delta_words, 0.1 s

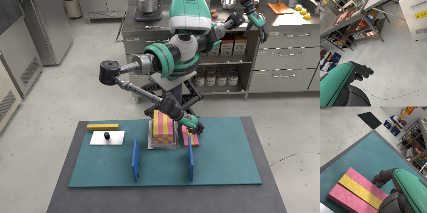R 97 899 821, 0 100 -1, 100 0 7, 78, tips 15 0 124, 24 93 125, 6 93 125, -10 40 66, -21 40 59. L 508 683 1340, 0 100 0, -66 0 75, 96, tips 15 12 123, 21 -106 124, 4 -106 125, -13 -107 122, -28 -104 102. Base. Camera 933, -3 66 75, 100 5 0

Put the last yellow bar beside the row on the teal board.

R up 5 close 2t500503500i500497500m500497500r500500500l500500500 L right 0 B500500500
